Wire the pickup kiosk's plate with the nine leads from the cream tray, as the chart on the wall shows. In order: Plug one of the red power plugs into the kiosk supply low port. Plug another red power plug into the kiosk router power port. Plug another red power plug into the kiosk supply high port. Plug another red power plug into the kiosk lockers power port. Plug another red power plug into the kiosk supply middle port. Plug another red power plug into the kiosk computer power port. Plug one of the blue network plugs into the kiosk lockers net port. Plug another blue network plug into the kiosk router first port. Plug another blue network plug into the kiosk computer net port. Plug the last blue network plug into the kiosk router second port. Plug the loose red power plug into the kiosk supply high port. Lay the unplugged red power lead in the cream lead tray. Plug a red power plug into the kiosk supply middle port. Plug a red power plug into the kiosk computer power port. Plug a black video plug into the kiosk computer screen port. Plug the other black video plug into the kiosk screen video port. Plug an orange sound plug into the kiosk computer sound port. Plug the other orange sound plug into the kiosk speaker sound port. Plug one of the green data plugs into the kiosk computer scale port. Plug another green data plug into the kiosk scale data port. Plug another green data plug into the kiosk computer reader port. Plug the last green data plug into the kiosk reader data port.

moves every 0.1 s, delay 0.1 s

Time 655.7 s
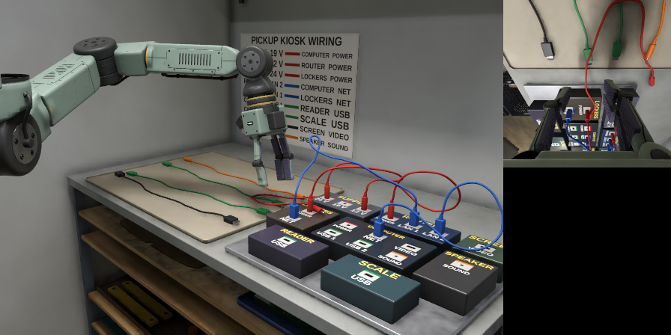C516 R510571495517597481574500568056e410512522

R504499501500500499500
hold
R499500500
R500501499500499500483
R501506495500498500500
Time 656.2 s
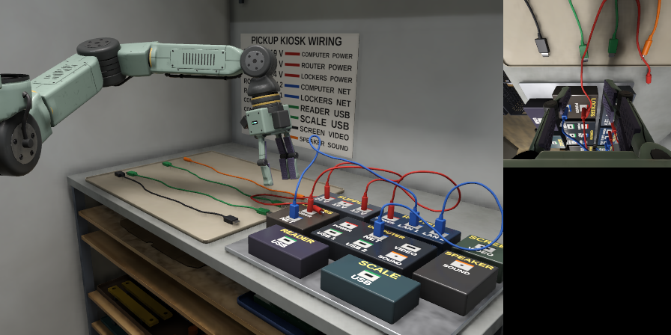C516 R512571495517597481573500568056e412512522

R502511491500496500466
R502514489500496500500
R502515489500496500476
R501515492500497500500
R501513497
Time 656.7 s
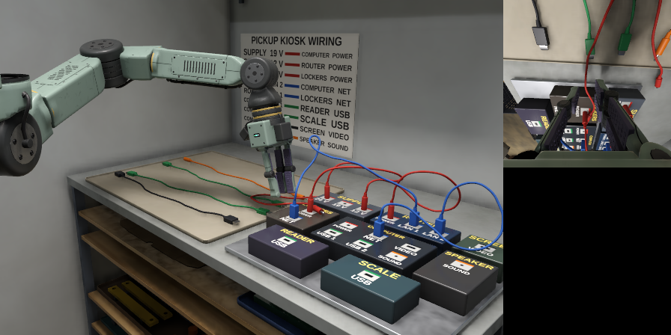C516 R513577490518597482569500573022e413513522

R500512499
R499512500
R500511500
R500509500
R500505500
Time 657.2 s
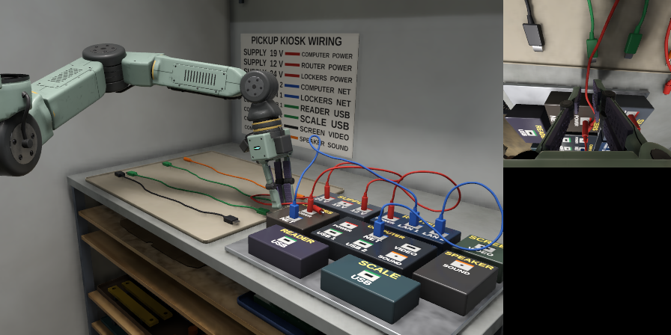C516 R513584490519597483568500573020e414515522

hold
hold
R500500500500500500480
hold
hold
